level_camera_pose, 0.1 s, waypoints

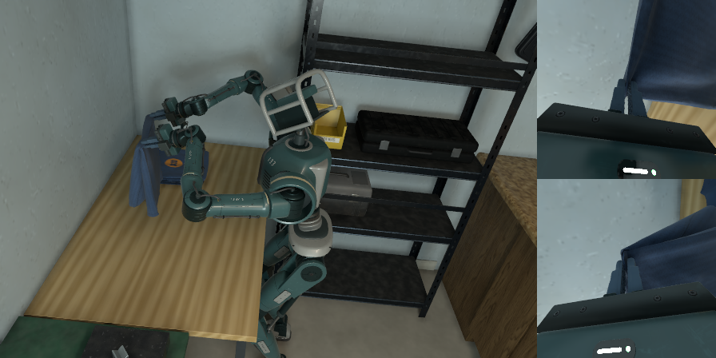R -399 835 1653, -91 38 17, 39 92 4, 6. L -378 830 1420, -91 36 22, 38 92 5, 7. Base. Camera 2025, 5 55 83, 100 -9 0
R400709663409538517539592504006 L406708605409536522538592505007 B500500500

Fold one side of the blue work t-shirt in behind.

R398711658412542521543590503004 L401710599412540525542591504008
